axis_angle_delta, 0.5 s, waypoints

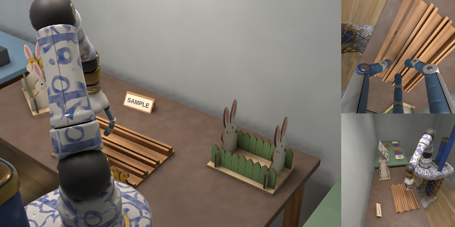R 385 286 928, -1 -1 -100, 100 -2 -1, 34, tips 0 -25 147, 22 13 147, -22 12 147. Base. Camera -432 -584 1765, 67 49 -56, 56 -83 -4

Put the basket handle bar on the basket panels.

position: -4.0 5.9 -5.7; rotation: 0.94 0.33 0.12 0.3; gripper: 3.5; index: 0.0 0.0 0.0; middle: 0.0 0.0 0.0
base: 0.0 0.0 0.0
